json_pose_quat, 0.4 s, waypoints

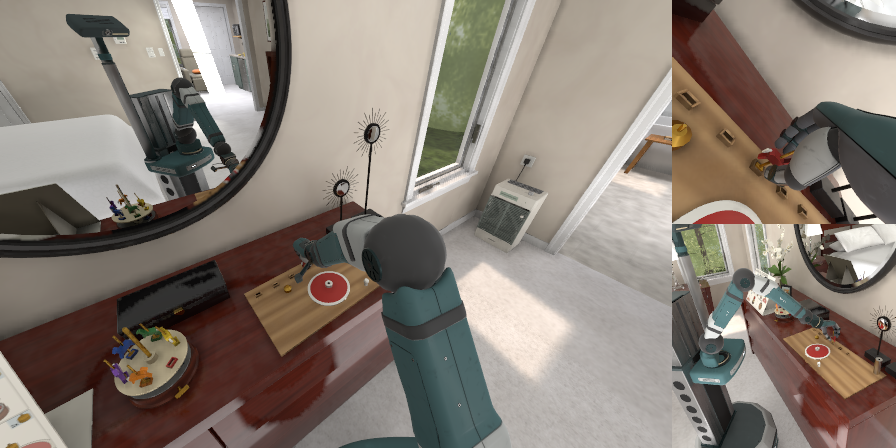R 638 282 55, 32 -2 -95, 77 59 25, 26, tips 15 26 125, 21 68 125, 4 67 125. Base. Camera 27 173 675, 80 0 -60, 0 -100 0
{"arm": {"position": [0.638, 0.282, 0.055], "rotation": [0.150, 0.446, 0.880, 0.064], "gripper": 0.026, "thumb": [0.015, 0.026, 0.125], "index": [0.021, 0.068, 0.125], "middle": [0.004, 0.067, 0.125]}, "base": [0.000, 0.000, 0.000]}

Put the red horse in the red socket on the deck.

{"arm": {"position": [0.638, 0.282, 0.054], "rotation": [0.151, 0.446, 0.880, 0.064], "gripper": 0.016, "thumb": [0.015, 0.033, 0.125], "index": [0.021, 0.064, 0.125], "middle": [0.004, 0.062, 0.125]}}
